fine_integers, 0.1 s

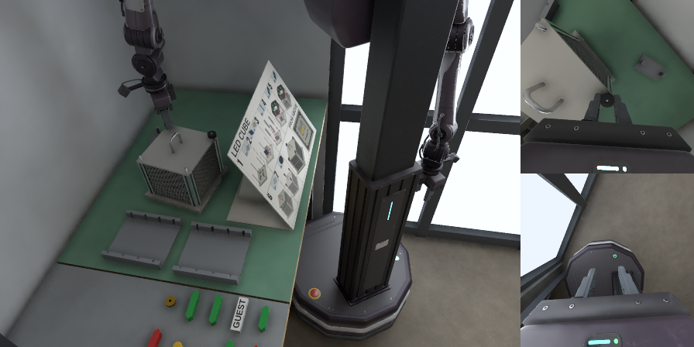R -40 -259 592, 0 0 -100, -100 0 0, 40. L 266 511 989, 0 0 -100, 100 0 0, 23. Base. Camera -733 555 1724, 66 -21 -72, -38 -92 -8
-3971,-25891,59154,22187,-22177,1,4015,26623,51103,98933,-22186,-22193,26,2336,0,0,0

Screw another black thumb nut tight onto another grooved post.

-4023,-25844,59153,22194,-22189,-4,4015,26665,51069,98936,-22189,-22189,39,3336,-5,-2,-1
